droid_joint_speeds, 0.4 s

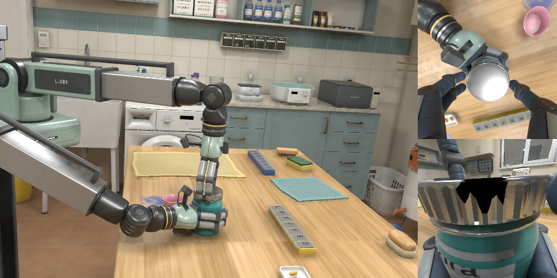R joints -29 65 239 109 -43 -30, 660 348 45, 35 93 -10, 94 -35 0, 29, tips 0 -25 142, 12 21 142, -12 20 142. L joints 13 92 195 0 -92 -80, 648 310 121, 0 0 -100, -40 92 0, 76, tips 0 47 146, 12 -46 147, -12 -46 147. Torso joints 715. Camera 1208 -517 522, -55 79 -26, 81 59 8

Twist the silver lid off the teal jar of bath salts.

[0.00, 0.00, 0.000, 0.00, 0.00, 0.00, 0.90, 0.000, 0.000, 0.000, 0.000, 0.000, 0.000, 0.000, 0.000, 0.000, 0.00, 0.00, 0.000, 0.00, 0.01, 0.00, 0.45, 0.000, -0.022, 0.001, 0.000, 0.022, 0.000, 0.000, 0.022, 0.000, 0.000]
